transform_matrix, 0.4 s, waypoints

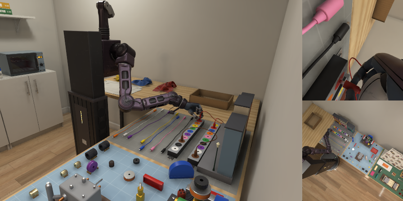R 188 -631 46, -26 -86 -44, 96 -27 -5, 2, tips 15 29 90, 15 49 92, 6 38 52, -8 36 47, -18 35 42. Base. Camera -732 -964 490, 75 56 -35, 61 -79 3
matrix: 0.080 0.961 -0.263 0.188 0.435 -0.271 -0.859 -0.631 -0.897 -0.046 -0.440 0.046; gripper: 0.002; thumb: 0.015 0.029 0.090; index: 0.015 0.049 0.092; middle: 0.006 0.038 0.052; ring: -0.008 0.036 0.047; little: -0.018 0.035 0.042
base: 0.000 0.000 0.000

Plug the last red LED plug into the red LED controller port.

matrix: 0.080 0.961 -0.263 0.187 0.436 -0.271 -0.858 -0.631 -0.896 -0.046 -0.441 0.044; gripper: 0.000; thumb: 0.016 0.039 0.085; index: 0.017 0.039 0.087; middle: 0.005 0.038 0.052; ring: -0.009 0.036 0.047
